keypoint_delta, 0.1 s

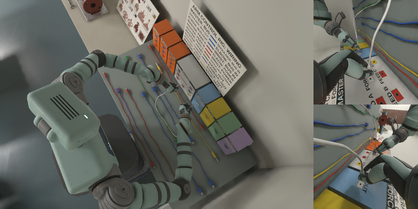R 199 1145 369, 66 62 42, -54 0 84, 2, tips 14 29 105, 14 49 106, 5 38 52. L 124 1143 500, 67 65 36, -48 0 88, 2, tips 14 -29 104, 13 -49 105, 5 -38 53. Base. Camera 2058, 1 95 32, 100 -1 0

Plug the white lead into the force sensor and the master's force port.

R507500503499500503504500495t501512496i502489496m500500501 L505503505507497496502497503t501489497i502511496m500500500 B500500500
